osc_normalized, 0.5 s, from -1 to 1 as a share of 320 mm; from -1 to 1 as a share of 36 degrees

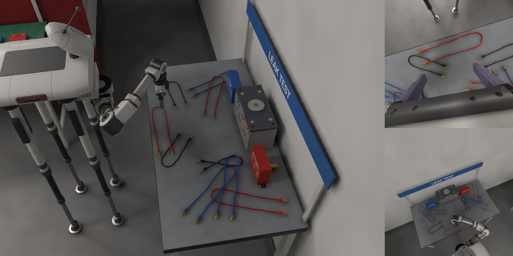R 551 -78 270, -2 0 -100, 6 100 0, 110. Base. Camera 519 -1438 1621, 9 64 -76, 99 -16 -2

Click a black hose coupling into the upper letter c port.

[0.016, -0.066, -0.112, 0.073, 0.205, -0.689, -0.55, 0.001, 0.001, 0.001]
